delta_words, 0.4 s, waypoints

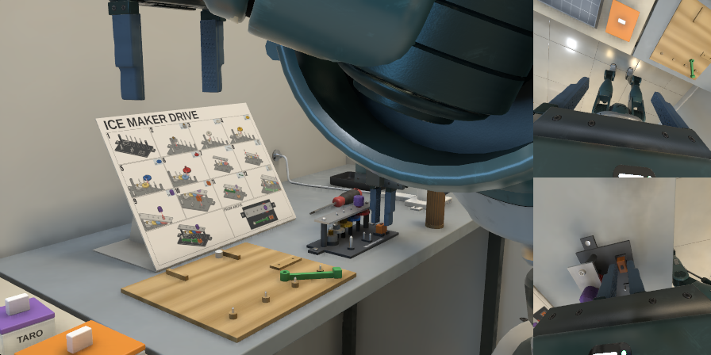R 237 335 1138, 0 100 1, 76 1 -65, 19. L -89 26 564, 0 100 0, 51 0 86, 110. Base. Camera 1226, 0 21 98, 100 1 0

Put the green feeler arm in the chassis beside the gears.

R left 5 up 65 near 7 tipaway 0 L right 0 B499500500
